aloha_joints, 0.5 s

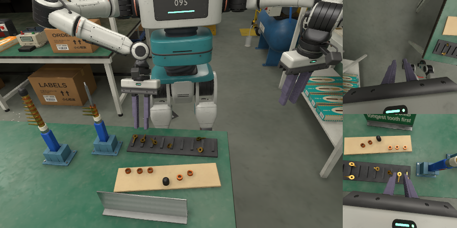R joints 103 37 -123 126 -122 70 110, 436 -167 82, 40 -8 -92, -20 -98 0, 25. L joints 95 58 -92 95 -82 96 -131, 457 324 177, -10 -3 -99, 21 -98 0, 26. Torso joints 363. Base. Camera 1028 -31 590, -79 -3 -62, 1 100 -6
[1.656, 1.011, -1.602, 1.650, -1.440, 1.676, -2.285, 0.20, 1.791, 0.644, -2.142, 2.201, -2.125, 1.219, 1.912, 0.20, 0.363, 0.000, 0.000, 0.000]

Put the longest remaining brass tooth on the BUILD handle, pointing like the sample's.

[1.656, 1.011, -1.602, 1.651, -1.440, 1.676, -2.285, 0.20, 1.687, 0.616, -2.175, 2.087, -2.219, 1.153, 1.902, 0.20, 0.363, 0.000, 0.000, 0.000]
